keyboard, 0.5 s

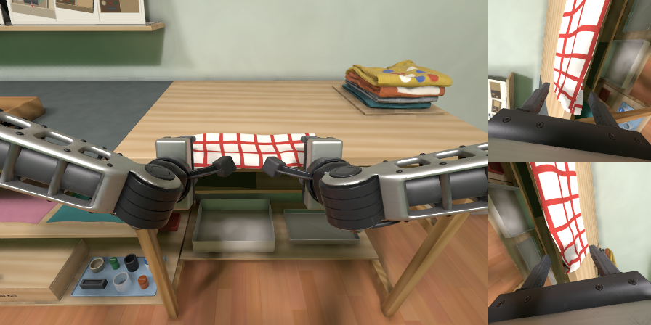R 125 266 401, 1 37 93, 0 -93 37, 74. L -108 266 401, 1 38 93, 0 93 -38, 74. Base. Head 0 34. Camera 1073, 0 56 83, 100 0 0

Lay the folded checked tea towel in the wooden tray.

R> w5 L> f1 w6
